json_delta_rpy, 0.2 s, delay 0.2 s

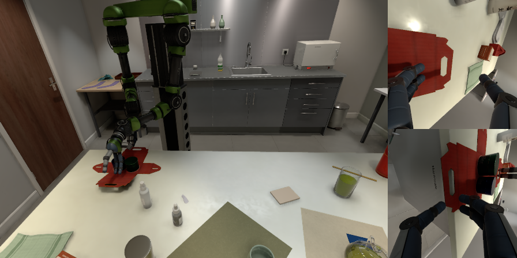R 388 4 927, 69 29 -66, 61 26 75, 25, tips 0 -21 145, 12 21 147, -12 21 147. L 688 161 1004, 66 25 -70, 66 25 71, 104, tips 0 61 146, 12 -60 147, -12 -60 147. Base. Camera 1136 829 1605, -77 -39 -50, -43 90 -5

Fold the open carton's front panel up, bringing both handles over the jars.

{"right": {"position": {"x": 11.2, "y": 3.9, "z": 4.2}, "rotation": {"roll": 0.7, "pitch": -2.1, "yaw": -0.1}}, "left": {"position": {"x": 2.0, "y": 13.9, "z": -18.2}, "rotation": {"roll": -6.0, "pitch": 16.1, "yaw": -0.9}, "grip": 0.63, "thumb": {"thumb_x": 0.0, "thumb_y": -6.0, "thumb_z": -0.1}, "index": {"index_x": 0.0, "index_y": 2.8, "index_z": -0.1}, "middle": {"middle_x": 0.0, "middle_y": 2.5, "middle_z": -0.2}}}
